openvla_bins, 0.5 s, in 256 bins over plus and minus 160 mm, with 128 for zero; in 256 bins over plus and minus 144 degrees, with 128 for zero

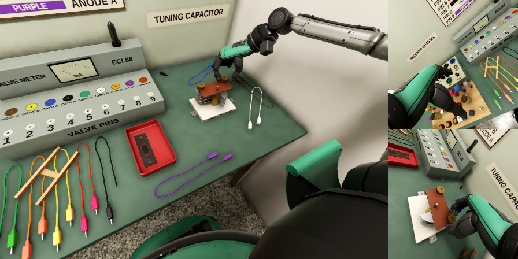R 111 -187 583, -7 58 81, -93 -32 15, 29, tips 15 25 124, 24 69 126, 6 69 125, -10 41 66, -21 40 59. L -466 112 116, -7 58 81, 46 74 -49, 96, tips 15 12 123, 21 -106 124, 4 -106 125, -13 -107 122, -28 -104 102. Base. Head -28 47. Camera 1262, 7 -58 -81

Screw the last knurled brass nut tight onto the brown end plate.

128 128 128 132 97 84 78 128 128 128 128 128 128 128 128 128 128 128 128 129 127 129 128 128 128 128 128 128 255 128 128 128 128 128 128 128 128 128 128 128 128 128 128 128 128 128 128 128 128
